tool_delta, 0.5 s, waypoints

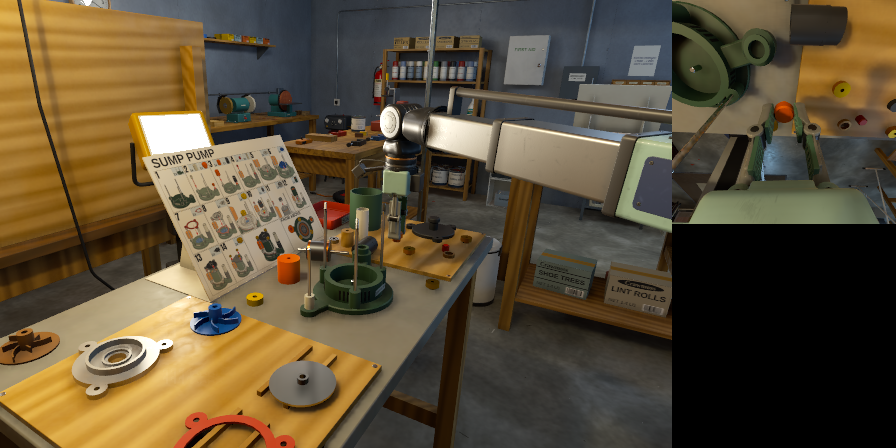R 137 312 886, 1 100 0, 42 0 91, 24. Base. Camera 406, 1 32 95, 100 -2 0

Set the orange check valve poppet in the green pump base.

R568471501501500510476 B500500500
